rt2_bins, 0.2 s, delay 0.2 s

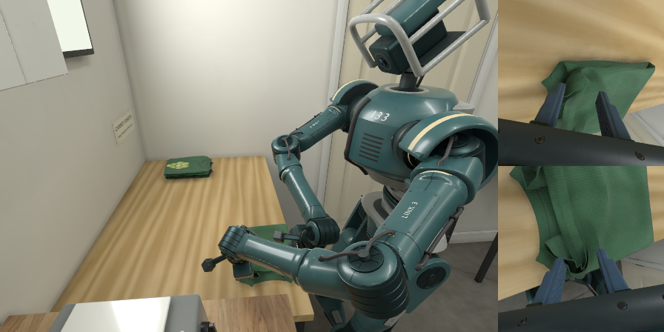R 321 85 857, 21 -49 -85, 4 -86 50, 42. L 458 100 857, -13 -51 -85, 7 -86 50, 43. Base. Camera 483 679 1458, -6 -90 -44, -100 7 -2

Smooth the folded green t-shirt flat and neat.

0 128 130 134 138 128 128 157 127 130 134 140 127 129 156 128 128 128
